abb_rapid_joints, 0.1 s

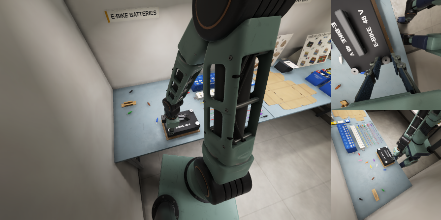R joints -21 25 9 143 -17 13 120, 283 142 102, 0 0 -100, -97 -26 0, 34. Torso joints 448. Base. Camera -9 142 752, 56 6 -83, 10 -99 0
MoveAbsJ [-21.3,24.6,8.6,143.1,-16.7,12.9,120.3], vmax, fine, tool0;
g_MoveTo 33.7;
Set_torso [447.7];
Set_base [0.0,0.0,0.0];

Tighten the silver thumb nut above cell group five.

MoveAbsJ [-15.5,25.2,14.6,142.9,-26.7,13.8,100.6], vmax, fine, tool0;
Set_base [0.1,0.0,0.0];
